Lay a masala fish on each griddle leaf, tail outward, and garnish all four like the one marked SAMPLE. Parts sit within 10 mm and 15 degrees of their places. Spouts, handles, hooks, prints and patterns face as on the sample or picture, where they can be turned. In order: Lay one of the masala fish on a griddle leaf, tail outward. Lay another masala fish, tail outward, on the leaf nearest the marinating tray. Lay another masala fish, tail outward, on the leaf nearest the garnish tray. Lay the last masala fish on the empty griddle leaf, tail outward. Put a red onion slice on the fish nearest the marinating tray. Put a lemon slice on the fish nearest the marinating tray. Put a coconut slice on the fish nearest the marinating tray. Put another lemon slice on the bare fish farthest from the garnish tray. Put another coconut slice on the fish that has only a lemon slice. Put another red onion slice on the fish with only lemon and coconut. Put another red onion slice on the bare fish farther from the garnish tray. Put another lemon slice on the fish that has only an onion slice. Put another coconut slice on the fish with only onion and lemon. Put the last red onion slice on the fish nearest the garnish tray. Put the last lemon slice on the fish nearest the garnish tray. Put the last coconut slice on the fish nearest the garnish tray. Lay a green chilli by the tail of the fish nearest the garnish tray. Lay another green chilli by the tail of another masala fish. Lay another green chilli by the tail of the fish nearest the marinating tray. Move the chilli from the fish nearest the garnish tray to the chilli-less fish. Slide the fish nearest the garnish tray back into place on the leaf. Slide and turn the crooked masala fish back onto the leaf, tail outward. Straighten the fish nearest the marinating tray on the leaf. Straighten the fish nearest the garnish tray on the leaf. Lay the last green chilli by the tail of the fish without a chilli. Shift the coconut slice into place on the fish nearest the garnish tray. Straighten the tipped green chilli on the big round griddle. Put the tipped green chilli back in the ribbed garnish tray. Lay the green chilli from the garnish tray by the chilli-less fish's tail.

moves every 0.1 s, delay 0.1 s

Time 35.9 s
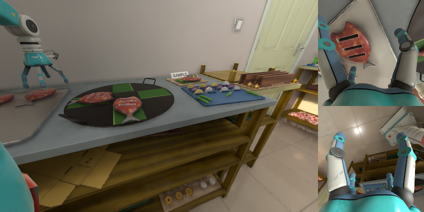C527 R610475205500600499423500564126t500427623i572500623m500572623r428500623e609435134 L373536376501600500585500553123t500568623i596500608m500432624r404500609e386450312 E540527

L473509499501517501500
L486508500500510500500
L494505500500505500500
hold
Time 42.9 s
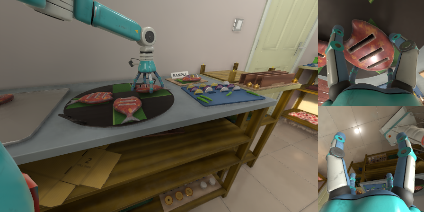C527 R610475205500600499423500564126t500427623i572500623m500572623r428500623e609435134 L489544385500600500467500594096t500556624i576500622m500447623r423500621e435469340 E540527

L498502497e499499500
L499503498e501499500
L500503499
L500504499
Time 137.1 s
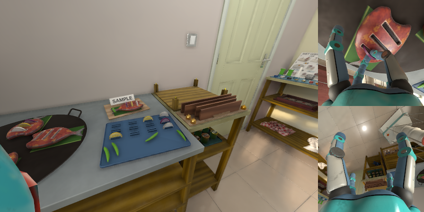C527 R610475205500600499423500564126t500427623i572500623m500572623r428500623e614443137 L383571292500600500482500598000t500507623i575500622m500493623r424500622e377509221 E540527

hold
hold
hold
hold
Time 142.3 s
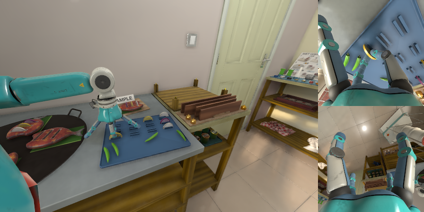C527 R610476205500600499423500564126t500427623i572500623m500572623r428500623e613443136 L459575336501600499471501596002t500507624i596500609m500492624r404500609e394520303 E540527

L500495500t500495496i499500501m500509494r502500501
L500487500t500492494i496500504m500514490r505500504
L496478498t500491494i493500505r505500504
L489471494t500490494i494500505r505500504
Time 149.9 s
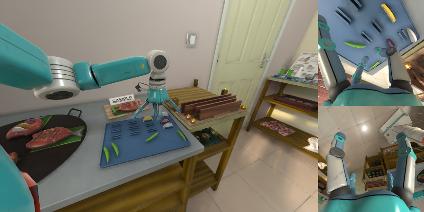C527 R610475205500600499423500564126t500427623i572500623m500572623r428500623e613443136 L506563350499600500471500596019t500516623i596500609m500484623r404500608e438517325 E540527

L522509509
L510510504
hold
L500500500
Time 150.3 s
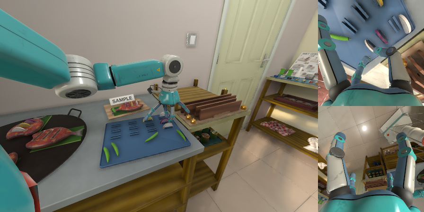C527 R610475205500600499423500564126t500427623i572500623m500572623r428500623e613443136 L512567353500600500471500596019t500516623i596500609m500484623r404500608e446517325 E540527

hold
hold
L499499499
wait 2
L499499498
hold
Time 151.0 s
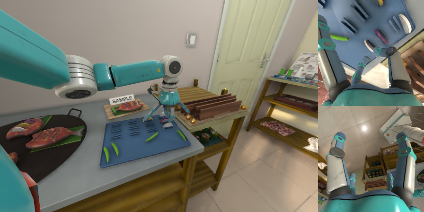C527 R610475205500600499423500564126t500427623i572500623m500572623r428500623e613443136 L512567353500600500471500596019t500516623i596500609m500484623r404500608e445517325 E540527

hold
L500498500
hold
L500503500t500495500m500505500
L501512500
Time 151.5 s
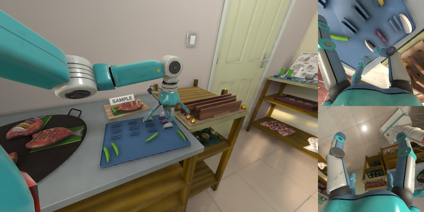C527 R610475205500600499423500564126t500427623i572500623m500572623r428500623e613443136 L512568353500600500471500596018t500516623i596500609m500485623r404500608e445517325 E540527

L501516500t500495500m500505500
L501515500t500495500m500506500
L500510499t500495500m500506500
L499504499t500495500m500506500
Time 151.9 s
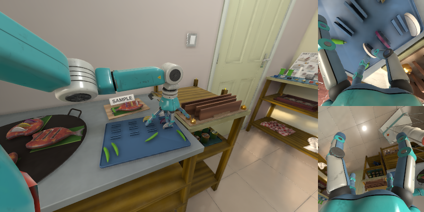C527 R610475205500600499423500564126t500427623i572500623m500572623r428500623e613443136 L513574353500600500471500596007t500510623i596500609m500490624r404500608e446519324 E540527

Lt500495500m500506499
Lt500498498m500505497
L500495500t500495496i498500502m500509494r502500502
L500487500t500492494i495500504m500514491r504500504
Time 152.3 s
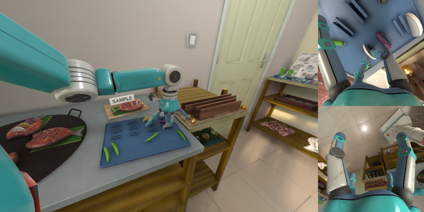C527 R610475205500600499423500564126t500427623i572500623m500572623r428500623e613443136 L513574353500600500471500596001t500508623i596500609m500493623r404500608e446519324 E540527

L496477498r505500504
L488470495t500491495i495500504r505500504
L473474491i495500504r505500504e472499501
L457485485499501500500i495500504r505500504e456504495
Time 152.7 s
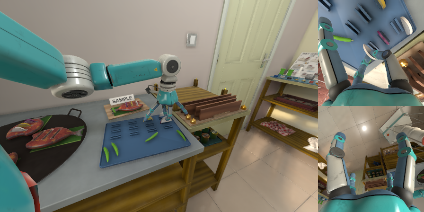C527 R610475205500600499423500564126t500427623i572500623m500572623r428500623e613443136 L507563351500600500471500596000t500507622i590500613m500494623r409500613e439517325 E540527

L445494480499502500500i494500504r506500504
L441497479i494500504r506500504
L440498478500501500500i494500504r506500504
L440499478500502500500i494500503r506500503
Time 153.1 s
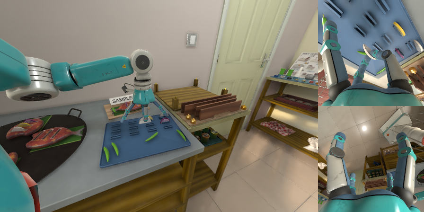C527 R610475205500600499423500564126t500427623i572500623m500572623r428500623e614443136 L485562343500600500473500596000t500507622i585500617m500494623r415500617e420517322 E540527

L440499479500502500500i494500503r505500503
L440499479e443479471
L440499478500501500500i495500502r504500502e446474467
L440500478500502501500e448468464
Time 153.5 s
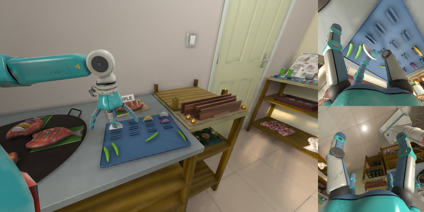C527 R610475205500600499423500564126t500427623i572500623m500572623r428500623e614443136 L458562334501600500475500597000t500507622i578500620m500494623r420500620e393510311 E540527

L441500479500502501500e453465461
L442500479e459466457
L441500478499501500500
L440500478499502500500r502500501
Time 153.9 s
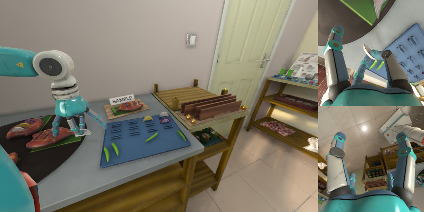C527 R610475205500600499423500564126t500427623i572500623m500572623r428500623e614443136 L433562325501600500477500597000t500507622i575500622m500494623r423500621e372495293 E540527

L439500478e476478442
L439500478500501501500e484499432
L439499478500501501500e493515425
L440499478500501501500e504524429
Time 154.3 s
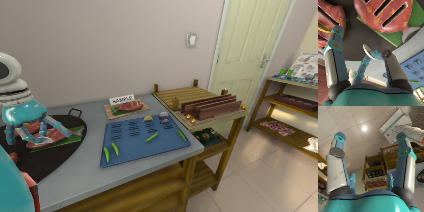C527 R610475205500600499423500564126t500427623i572500623m500572623r428500623e614443136 L406562315501600500479500598000t500507622i575500622m500494623r425500622e361487267 E540527

L446501480500502501500e510523442
L456504484e512521458
L468506488499501501500e512519473
L482508493e509515486
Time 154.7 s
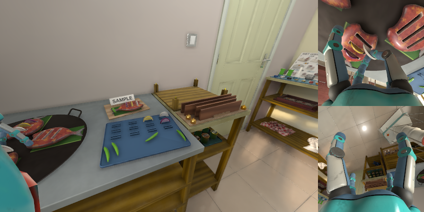C527 R610475205500600499423500564126t500427623i572500623m500572623r428500623e614443137 L384563308501600500481500598000t500507622i575500622m500494623r425500622e364497241 E540527

L492508497e505510494
L497504499e502505498
hold
hold
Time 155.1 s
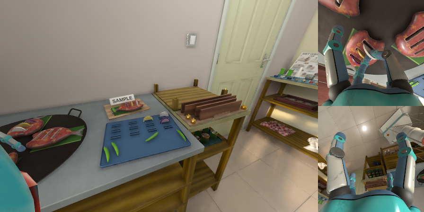C527 R610475205500600499423500564126t500427623i572500623m500572623r428500623e614443136 L381566306500600500481500598000t500507622i575500622m500494623r425500622e367501237 E540527

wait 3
L501499501
hold
hold
L500499500
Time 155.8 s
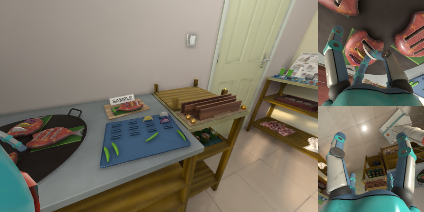C527 R610475205500600499423500564126t500427623i572500623m500572623r428500623e614443136 L381566307500600500481500598000t500507622i575500622m500494623r425500622e367501237 E540527

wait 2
L500501500500501500500e502504499
L499503500e505509498
L499504499e505510497
L500504500e504509498
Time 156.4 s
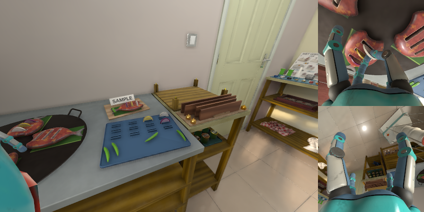C527 R610476205500600499423500564126t500427623i572500623m500572623r428500623e614443136 L381567307500600500482500598000t500507622i575500622m500494623r425500622e368505236 E540527

L500504500e504508499
L500504500e504506499
L500505500
L500505500
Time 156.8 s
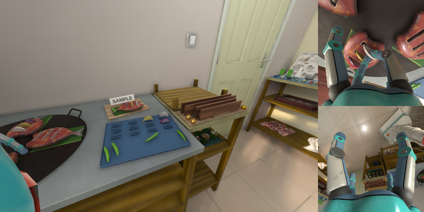C527 R610475205500600499423500564126t500427623i572500623m500572623r428500623e614443136 L381569307500600500482500598000t500507622i575500622m500494623r425500622e369507236 E540527

L500504500
L500502500
hold
hold
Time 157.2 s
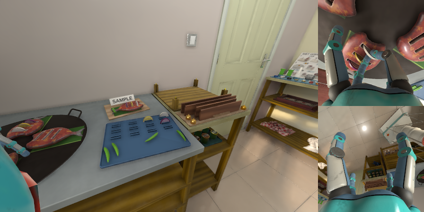C527 R610476205500600499423500564126t500427623i572500623m500572623r428500623e614443136 L381572307500600500482500598000t500507622i575500622m500494623r425500622e370508236 E540527

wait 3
L499499499
hold
hold
Lm500512493
L500498500t500496498m500506497
L500497500500501499500t500501500m500499500
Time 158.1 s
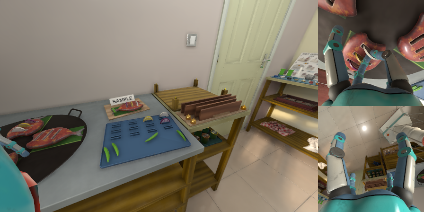C527 R610476205500600499423500564126t500427623i572500623m500572623r428500623e614443136 L381572307500600500482500598000t500507622i575500622m500494623r425500622e370508236 E540527

Lt500502500m500498500
L500497500500500500500t500503500m500497500
L500488500t500504500m500497500e502504498
L503480501t500507500i507500497m500492500r493500496e504508499
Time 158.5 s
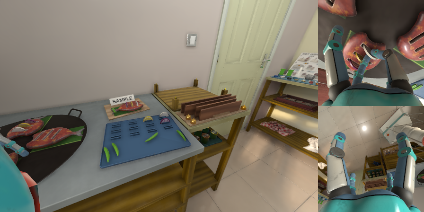C527 R610476205500600499423500564126t500427623i572500623m500572623r428500623e614443136 L381571307501600500483500599004t500509623i575500622m500492623r425500622e370507236 E540527

L518480507t500505500i514500493m500493500r488500493e503509508
L534484515500499500500t500504500i512500493r484500490
L546491521i511500493r487500491e498510533
L552497523500498500500i508500494r491500493e501514542
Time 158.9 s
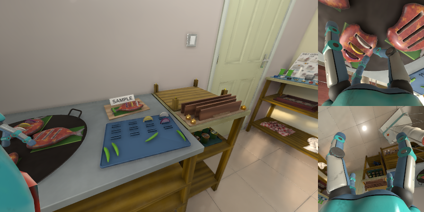C527 R610476205500600499423500564126t500427623i572500623m500572623r428500623e614443136 L391563311500600500482500598018t500516623i587500616m500485623r413500615e370512244 E540527

L555498524i508500494r493500495e505514548
L556498525500499500500i505500496r496500497e502504555
L556499525500499500500i503500497r497500498e501494561
L555499524500498500500e510500559
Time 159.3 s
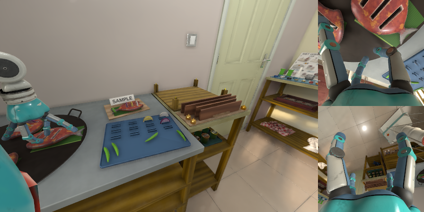C527 R610475205500600499423500564126t500427623i572500623m500572623r428500623e613443136 L413562320500600500481500598019t500516623i594500610m500484623r405500609e371515261 E540527

L555498524500498499500e519503559
L555498524500498499500e525503557
L554499524i502500498e530500556
L555499524500498499500i502500498e536503551
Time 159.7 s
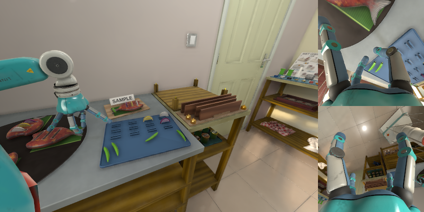C527 R610475205500600499423500564126t500427623i572500623m500572623r428500623e613443136 L437562331500600500478500598019t500516623i593500611m500484623r404500608e379515288 E540527

L555498524e540503547
L555498523500498499500i502500498e546506541
L555498523i502500498e548502538
L556498524501499499500i504500496e550500534
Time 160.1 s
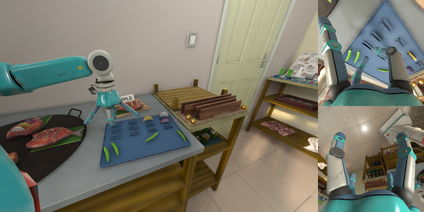C527 R610475205500600499423500564126t500427623i572500623m500572623r428500623e613443136 L461562341500600499475501597019t500516623i592500612m500484623r404500609e397516309 E540527

L555498524501499500500e554503527
L555498523500498500500
L555498523
L554498523500499499500
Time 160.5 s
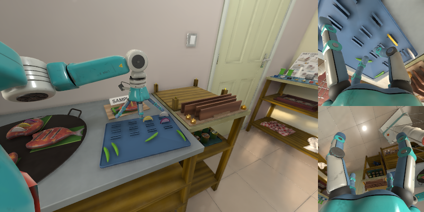C527 R610475205500600499423500564126t500427623i572500623m500572623r428500623e613443136 L489562353499600499473501596019t500516623i592500612m500484623r404500609e428517324 E540527

L547502520501499499500
L537506516
L523509510
L510509504500499499500
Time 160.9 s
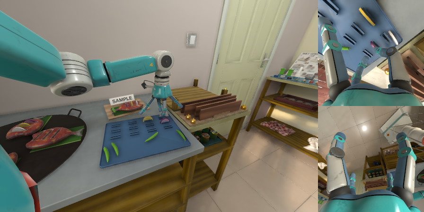C527 R610475205500600499423500564126t500427623i572500623m500572623r428500623e613443136 L507564361500600500472500596019t500516623i592500612m500484623r404500609e443515327 E540527

L502505501
hold
hold
L500508500t500497500m500504500
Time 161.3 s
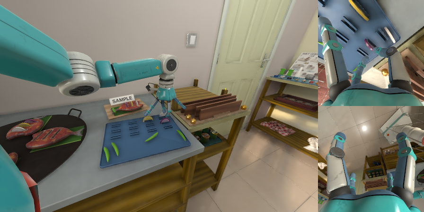C527 R610475205500600499423500564126t500427623i572500623m500572623r428500623e613443136 L510567362501600500471501596019t500516623i592500612m500484623r404500609e447515326 E540527

L499517500t500496500m500505500
L499518499500499501500t500496500m500505500
L499513499t500496501m500506500
L500507500t500496501m500506500
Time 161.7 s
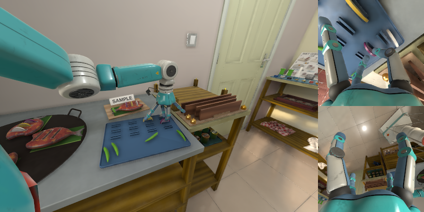C527 R610475205500600499423500564126t500427623i572500623m500572623r428500623e613443136 L510573362500600500470500596011t500512623i592500612m500488623r404500609e448517325 E540527

Lt500495500m500506500
Lt500494499m500506499
L500496499t500494499m500505499
L500489499t500497498m500506497
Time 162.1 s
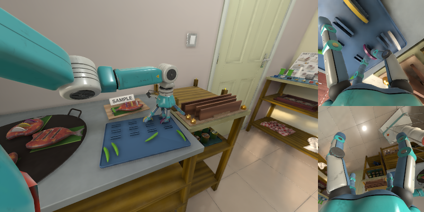C527 R610475205500600499423500564126t500427623i572500623m500572623r428500623e613443136 L510575362500600500470500596003t500508624i592500612m500492624r404500609e448517325 E540527

L498481499500501500500t500494496i502500498m500511493r502500502
L491474498500504499500t500491494i499500501m500516489r505500504
L481472495500508499500i496500503m500514491r507500505e477497503
L464480491500515500500i496500503m500514492r506500505
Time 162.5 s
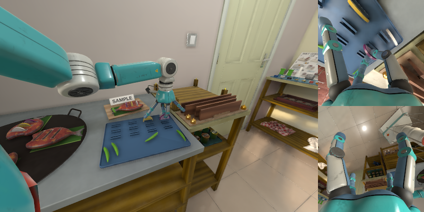C527 R610475205500600499423500564126t500427623i572500623m500572623r428500623e613443136 L508568362500600500473500596000t500508623i591500613m500494623r405500610e445515326 E540527

L449490488500522500500i496500503r505500504
L441496486500526500500i495500503r506500504
L439498485500527500500
L439499485500527501500r505500503
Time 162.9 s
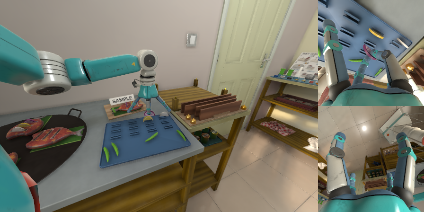C527 R610475205500600499423500564126t500427623i572500623m500572623r428500623e613443136 L488563357500600500503500600000t500507623i587500616m500494623r412500615e423514325 E540527

L439499486500527501500i496500502r506500503
L440499486500527500500i495500503r506500503e445475479
L440499486500527500500e448470476
L439498486499528500500i496500502r505500502e452462475
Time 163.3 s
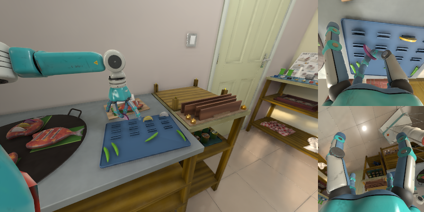C527 R610475205500600499423500564126t500427623i572500623m500572623r428500623e613443136 L461563351500600501543499590000t500507623i582500619m500494623r419500619e397504317 E540527

L440498486499527501500e457456474
L444499486500525501500e466457475
L448500487500524500500i498500501r502500501e474454478
L450500488500523500500e480459479
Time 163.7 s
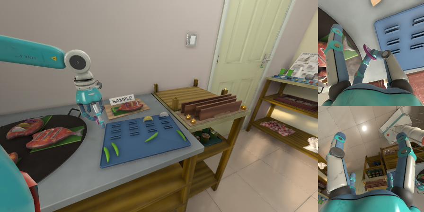C527 R610476205500600499423500564126t500427623i572500623m500572623r428500623e614443136 L432563344500600500578500562000t500507623i578500621m500494623r424500621e375481304 E540527

L451500488499522501500e479484470
L451501488499521501500e478499464
L455504489500519501500
L464506491500516501500
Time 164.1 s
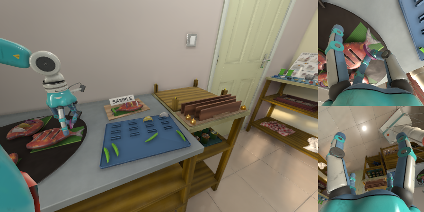C527 R610476205500600499423500564126t500427623i572500623m500572623r428500623e613443136 L414563340501600500593500537000t500507623i576500622m500494623r425500622e369477294 E540527

L479508495500512501500
L490509497500507500500
L496506499500503500500
hold
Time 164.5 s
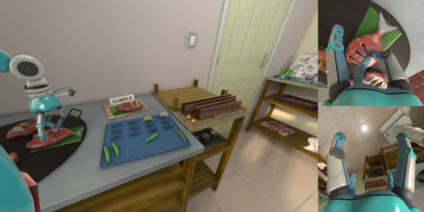C527 R610475205500600499423500564126t500427623i572500623m500572623r428500623e613443136 L403567337500600500598500519000t500507623i576500622m500494623r425500622e365476287 E540527

hold
hold
L499499499
L497500498
L495501497
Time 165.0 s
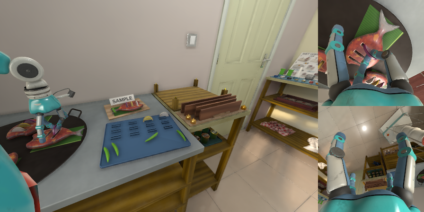C527 R610476205500600499423500564126t500427623i572500623m500572623r428500623e614443136 L403567337500600500598500519000t500507623i576500622m500494623r425500622e365476288 E540527

L495502498
L497503499500501500500
L499504500
L500505500
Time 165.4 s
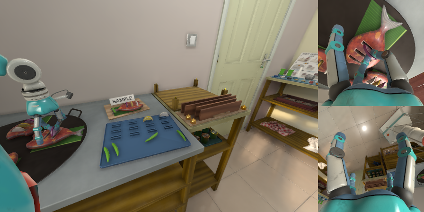C527 R610475205500600499423500564126t500427623i572500623m500572623r428500623e614443136 L401569337500600500598500518000t500507623i576500622m500494623r425500622e365477287 E540527

L500505500
L500504500
L500504499
L500503499
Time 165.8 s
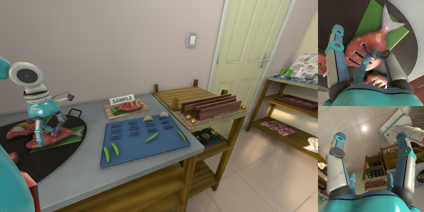C527 R610475205500600499423500564126t500427623i572500623m500572623r428500623e613443136 L401571337500600500598500518000t500507623i576500622m500494623r425500622e365478287 E540527

hold
hold
Lm500512493
L499498500t500496498m500506497
Lt500501500m500499500
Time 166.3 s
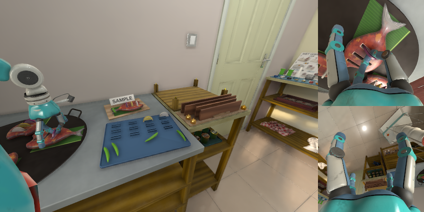C527 R610476205500600499423500564126t500427623i572500623m500572623r428500623e613443136 L401572337500600500598500518000t500507623i576500622m500494623r425500622e366479287 E540527

L500496500t500502500m500498500
L501488500t500503500m500497500
L503479501500501500500t500504500m500496500
L516478505500507500500t500508500i508500496m500492500r492500496
